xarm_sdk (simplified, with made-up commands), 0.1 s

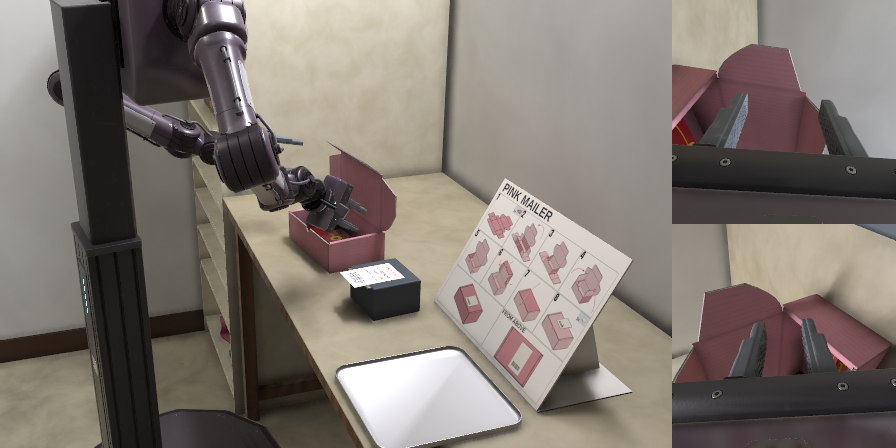R 398 -161 149, 79 21 -57, -55 -15 -82, 32. L 399 160 199, 95 -27 -18, 17 -4 98, 65. Base. Camera -399 -1618 827, 42 82 -38, 89 -46 0
right.set_servo_cartesian([398.1, -161.0, 148.7, -124.9, 0.0, -75.0])
right.set_gripper_position(246)
left.set_servo_cartesian([399.3, 160.2, 199.2, 100.2, 0.4, 74.2])
left.set_gripper_position(505)
base.move(0.0, 0.0, 0.0)

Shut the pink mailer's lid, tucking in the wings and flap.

right.set_servo_cartesian([429.3, -193.1, 169.7, -125.6, 0.4, -75.8])
right.set_gripper_position(499)
left.set_servo_cartesian([436.0, 186.8, 197.9, 112.5, 1.5, 76.1])
left.set_gripper_position(697)
base.move(0.0, 0.1, 0.0)
